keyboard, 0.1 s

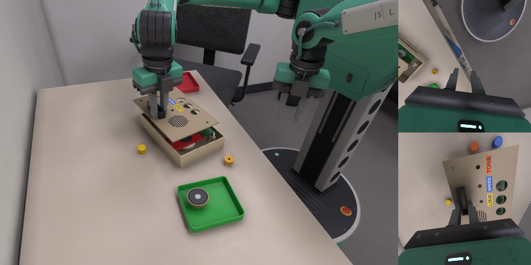R -79 407 577, -1 100 -1, 81 1 59, 17. L 242 374 540, 0 100 0, 96 0 -27, 30. Base. Camera 506, 4 63 77, 100 -6 0

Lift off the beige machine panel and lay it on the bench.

R> a23 w11 x17
